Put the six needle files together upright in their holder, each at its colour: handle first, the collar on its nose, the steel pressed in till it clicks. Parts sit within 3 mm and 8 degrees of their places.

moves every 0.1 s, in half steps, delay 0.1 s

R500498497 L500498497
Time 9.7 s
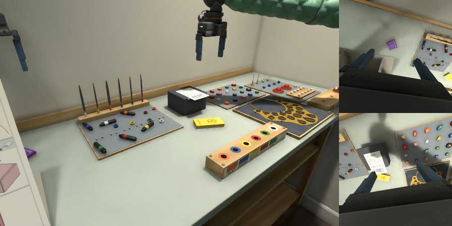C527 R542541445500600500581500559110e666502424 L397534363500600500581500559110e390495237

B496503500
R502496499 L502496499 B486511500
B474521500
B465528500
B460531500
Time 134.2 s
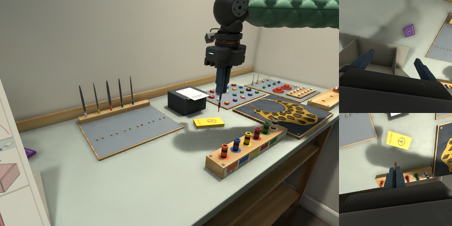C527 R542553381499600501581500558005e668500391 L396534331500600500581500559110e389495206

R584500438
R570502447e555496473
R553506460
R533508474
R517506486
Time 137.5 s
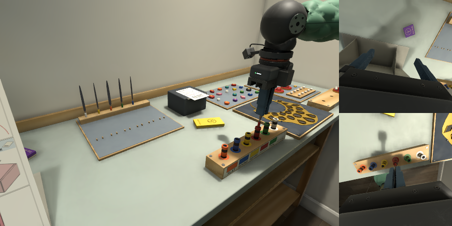C527 R563562364500600500581500558005e688503382 L396534331500600500581500559110e389495206

hold
hold
hold
hold
hold
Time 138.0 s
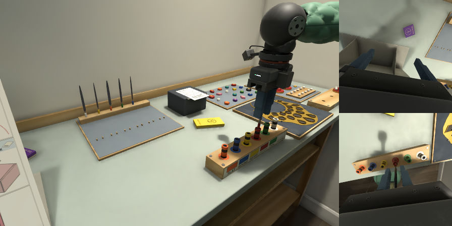C527 R564563364500600500581500558026e689503382 L396534332500600500581500559110e389495206

R497496500
R484496512
R465496527
R442496539e437500533
R424498545e417500539
R414500544
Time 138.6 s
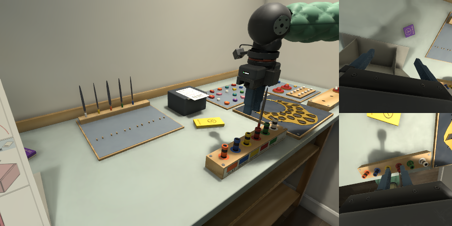C527 R556562370500600500581500558026e681503386 L396534331500600500581500559110e389494206

R411502544
R408500543
R409502541
R407502539e398506526
R407502539e400504522
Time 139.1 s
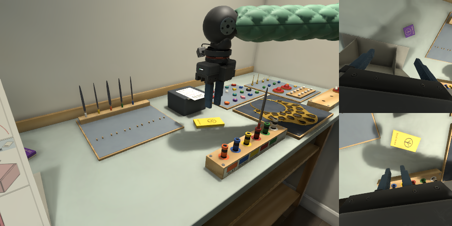C527 R532564382500600500581500558026e658505394 L396534332500600500581500559110e389494206

R409502538e400506518
R407504539e397508514
R409504541
R406504540
R407504539
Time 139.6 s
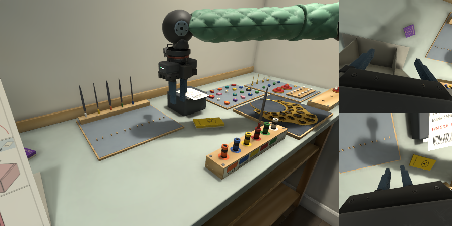C527 R506565393500600500581500558026e633505399 L396534331500600500581500559110e389495206

R409506541
R410506542e393506495
R411506541e395502491
R408504543
R413506543
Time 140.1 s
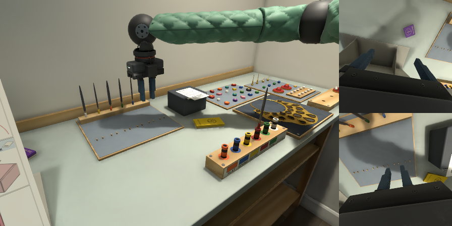C527 R480567405501600500581500558026e607506398 L395534331500600500581500559110e388494205

R424506542
R437504540
R454502533
R471502525
R488500514e467504489
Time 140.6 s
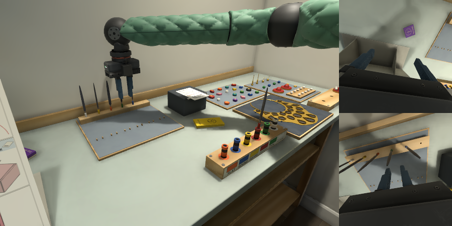C527 R461570415500600500581500558026e587508394 L395534331500600500581500559110e389494205

hold
hold
hold
hold
hold
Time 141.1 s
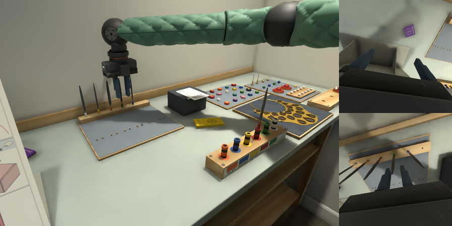C527 R459570417500600500581500558026e584507394 L396534331500600500581500559110e388494205

R504498499
R506498501
hold
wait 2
R494500512
R487504524
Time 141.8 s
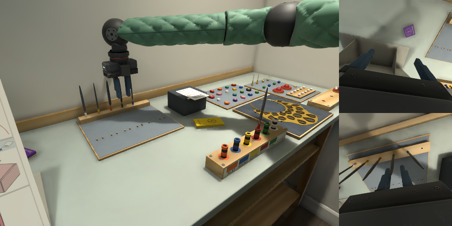C527 R459570417500600500581500558026e585508394 L396534331500600500581500559110e388494205

R486504525
R490504520
R494502512
R499500506
R501496502
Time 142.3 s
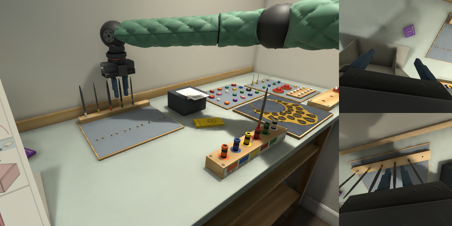C527 R456572423500600500581500558026e580509392 L395534331500600500581500559110e389494205

hold
R502496499500500500474
hold
hold
hold
